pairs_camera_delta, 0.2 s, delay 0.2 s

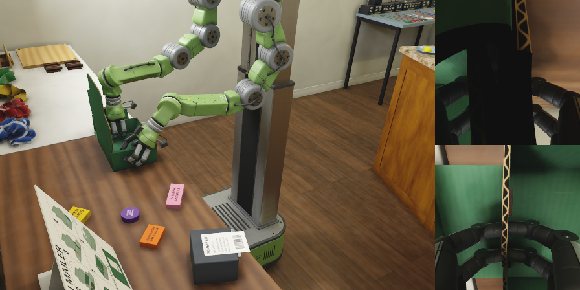R -409 -36 1630, -3 87 50, 48 45 -75, 0, tips 18 -8 130, 18 5 130, -18 5 129, -18 -9 129. L -322 58 1423, -63 77 9, 45 46 -77, 20, tips 18 11 131, 18 -25 131, -18 -18 131, -18 12 131. Base. Camera 800, 3 -87 -50

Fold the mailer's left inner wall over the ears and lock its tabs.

R: position x=+0 y=+0 z=+1 rotation rx=+0.1 ry=+0.1 rz=-0.1 thumb thumb_x=+0 thumb_y=+13 thumb_z=-9 index index_x=+1 index_y=-19 index_z=-14 middle middle_x=+1 middle_y=-21 middle_z=-16 ring ring_x=+1 ring_y=+24 ring_z=-18 | L: position x=+0 y=+0 z=+0 grip=-20 thumb thumb_x=+1 thumb_y=-12 thumb_z=-9 index index_x=+0 index_y=+23 index_z=-11 middle middle_x=+0 middle_y=+23 middle_z=-13 ring ring_x=+0 ring_y=-23 ring_z=-14 | base forward=+0 left=+0 turn_left=+0.0
